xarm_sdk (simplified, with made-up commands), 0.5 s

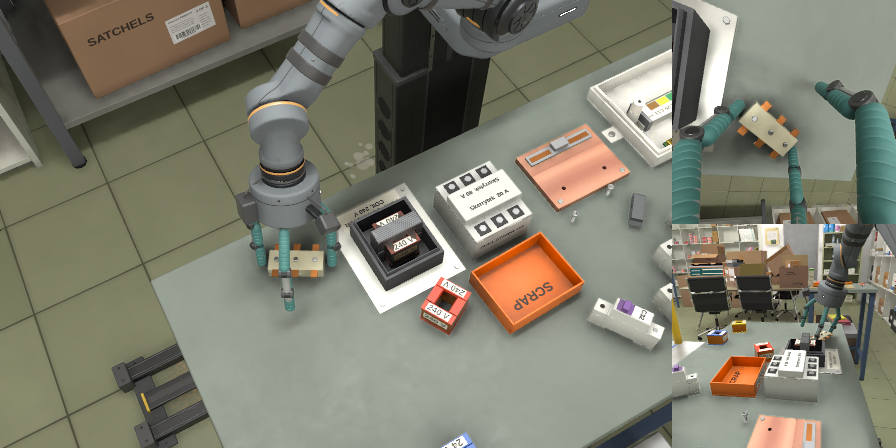R 362 -560 1052, 29 -16 -94, 81 -48 33, 116. Camera 876 -695 2072, -48 20 -86, 47 88 -5
arm.set_servo_cartesian([362.0, -559.6, 1052.5, 160.5, -0.4, 59.4])
arm.set_gripper_position(771)

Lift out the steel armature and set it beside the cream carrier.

arm.set_servo_cartesian([366.3, -546.1, 1130.5, 161.2, -3.8, 52.6])
arm.set_gripper_position(712)
